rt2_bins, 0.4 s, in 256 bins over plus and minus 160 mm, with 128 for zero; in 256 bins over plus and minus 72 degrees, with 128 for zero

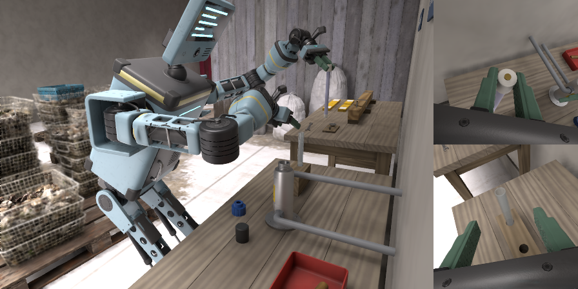R 503 157 282, 38 73 -56, 89 -45 2, 70. L 629 331 477, 61 -54 -58, -67 -75 -1, 21. Base. Camera 659 -931 566, -37 88 -31, 93 37 -5

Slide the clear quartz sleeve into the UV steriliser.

0 139 166 112 128 128 128 92 128 128 128 128 128 128 218 128 128 128
